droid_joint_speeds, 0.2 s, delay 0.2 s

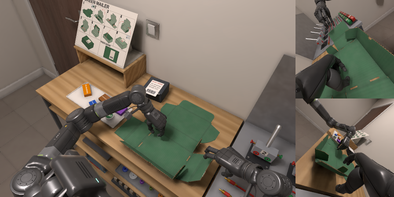R joints 105 58 -67 85 128 -72 -56, 574 -224 956, 20 31 -93, 12 94 33, 73, tips 15 2 124, 23 88 125, 6 92 125, -10 41 66, -22 39 60. L joints 93 27 -55 80 94 -86 -33, 590 69 868, 1 0 -100, -13 99 0, 7, tips 16 -31 121, 17 -63 122, 7 -44 70, -10 -41 62, -22 -40 56. Torso joints 123. Base. Camera 142 -248 1686, 53 44 -73, 63 -77 0

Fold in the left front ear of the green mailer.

[0.13, -0.36, -0.29, 0.37, -0.74, 0.37, 0.51, 0.40, 0.000, 0.020, 0.000, 0.000, -0.010, 0.000, 0.000, -0.005, 0.000, 0.000, 0.000, -0.005, 0.000, 0.000, 0.000, -0.09, 0.60, 0.15, 0.97, -0.22, 0.22, 0.99, 0.65, -0.003, 0.040, -0.045, 0.000, -0.032, -0.050, 0.000, 0.000, 0.018, 0.000, 0.003, 0.016, -0.002, 0.005, 0.014, 0.002, 0.000, 0.000, 0.00]
